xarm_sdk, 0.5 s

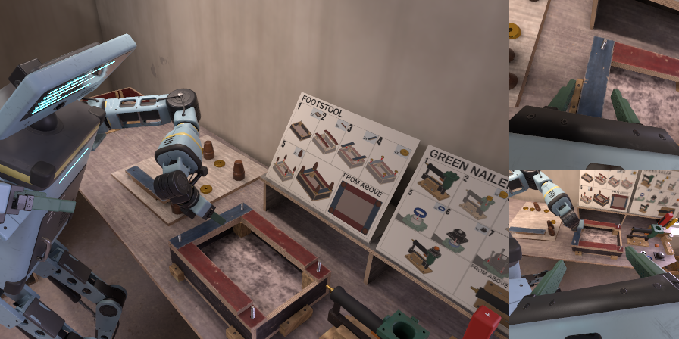R 293 -304 464, 59 59 -56, 80 -53 28, 110. L 509 85 129, 43 41 -80, 70 -71 1, 66. Base. Camera 713 -876 923, -7 84 -54, 100 8 -1
right.set_servo_cartesian([292.8, -303.5, 464.2, 153.2, -51.3, 78.0])
right.set_gripper_position(850)
left.set_servo_cartesian([508.6, 85.3, 128.5, 179.3, -36.7, 45.2])
left.set_gripper_position(508)
base.move(0.0, 0.0, 0.0)

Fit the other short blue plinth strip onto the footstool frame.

right.set_servo_cartesian([292.8, -303.3, 464.2, 153.3, -51.2, 78.0])
left.set_servo_cartesian([515.1, 188.7, 153.0, 179.5, -32.2, 58.4])
